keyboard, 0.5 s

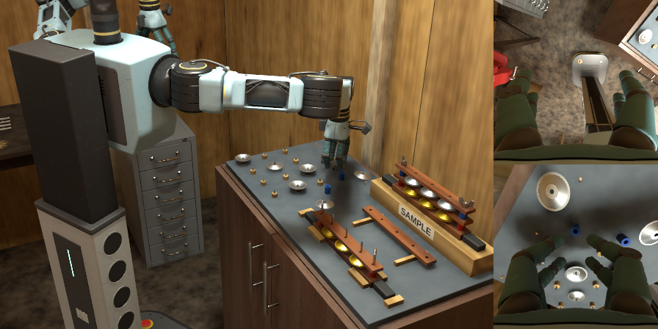R 236 756 1392, 0 100 0, -36 0 -93, 28, tips 19 -23 131, 19 22 131, -19 22 131, -19 -23 131. L -288 498 1615, 0 100 0, 81 0 -59, 112, tips 19 66 131, 19 -66 131, -19 -66 131, -19 66 131. Base. Camera 831, -1 48 88, 100 2 0

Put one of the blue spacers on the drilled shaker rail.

R> d1 f29 x5 thumb 0 0 1 index 0 2 2 middle 0 2 2 ring 0 0 2
